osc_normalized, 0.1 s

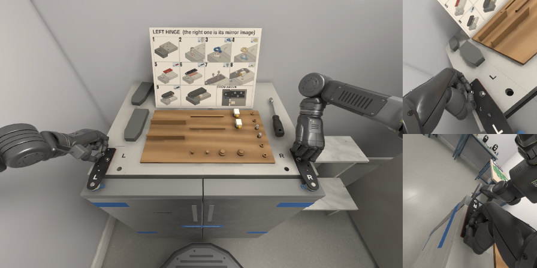R 432 -337 6, -4 1 -100, -99 12 4, 0, tips 18 35 105, 19 56 107, 7 44 71, -10 41 63, -21 40 57. L 435 336 4, 3 -1 -100, -98 18 -3, 0, tips 18 -36 105, 19 -57 107, 7 -44 70, -10 -40 62, -21 -39 57. Base. Head 0 43. Camera 128 1 466, 65 0 -76, 0 -100 0

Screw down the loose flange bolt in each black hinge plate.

[0.002, 0.000, 0.000, 0.002, -0.001, -0.057, 1.00, 0.000, 0.000, 0.000, 0.006, -0.010, -0.002, 0.000, 0.000, -0.006, 0.000, 0.000, -0.011, -0.001, 0.000, -0.009, 0.005, -0.001, 0.000, -0.004, -0.006, -0.058, 1.00, -0.004, -0.011, -0.002, 0.001, 0.006, -0.001, 0.000, 0.000, -0.010, 0.000, 0.000, 0.000, 0.000, 0.000, 0.000, 0.000, 0.000, 0.000, 0.000, 0.000]
